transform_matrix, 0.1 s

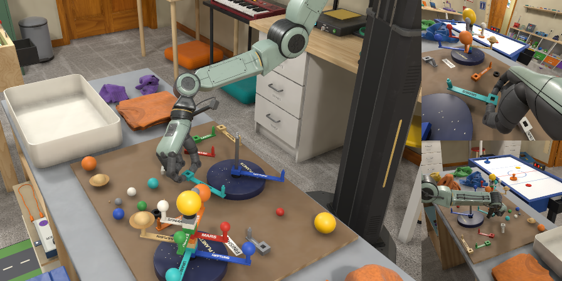R 603 288 802, -25 27 -93, 73 68 0, 10, tips 22 35 129, 24 75 131, 8 54 77, -13 50 69. Base. Camera 691 1274 1543, -13 -84 -53, -99 16 0
matrix: -0.628 0.735 -0.255 0.603 0.682 0.678 0.275 0.288 0.375 -0.001 -0.927 0.802; gripper: 0.010; thumb: 0.022 0.035 0.129; index: 0.024 0.075 0.131; middle: 0.008 0.054 0.077; ring: -0.013 0.050 0.069
base: 0.000 0.000 0.000

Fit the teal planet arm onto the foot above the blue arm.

matrix: -0.557 0.798 -0.230 0.603 0.738 0.602 0.304 0.287 0.381 -0.001 -0.924 0.825; gripper: 0.000; thumb: 0.022 0.036 0.127; index: 0.025 0.071 0.129; middle: 0.008 0.053 0.077; ring: -0.013 0.052 0.068
